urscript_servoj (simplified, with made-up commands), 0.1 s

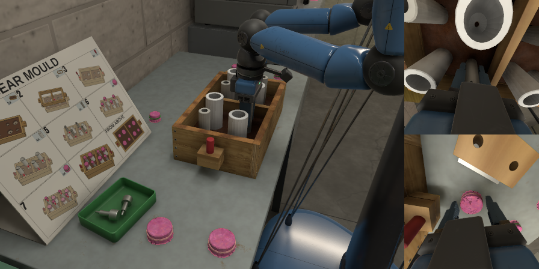R joints 6 -10 93 0 -82 -29, 361 -244 26, 0 0 -100, 39 -92 0, 65. L joints -28 -16 108 0 -93 29, 305 95 86, 0 0 -100, 1 -100 0, 29. Torso joints 828. Base. Camera 128 869 555, 30 -77 -55, -93 -37 0
right: servoj([0.1021, -0.1782, 1.6159, 0.0021, -1.4350, -0.5043])
right: rq_move(79)
left: servoj([-0.4947, -0.2773, 1.8897, -0.0030, -1.6156, 0.5001])
left: rq_move(177)
set_torso([0.828])
set_base([0.000, 0.000, 0.0000])

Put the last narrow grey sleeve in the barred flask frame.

right: servoj([0.1020, -0.1779, 1.6165, 0.0021, -1.4359, -0.5041])
left: servoj([-0.4914, -0.2773, 1.8758, -0.0028, -1.6012, 0.4968])
left: rq_move(184)
set_base([0.000, 0.000, 0.0001])
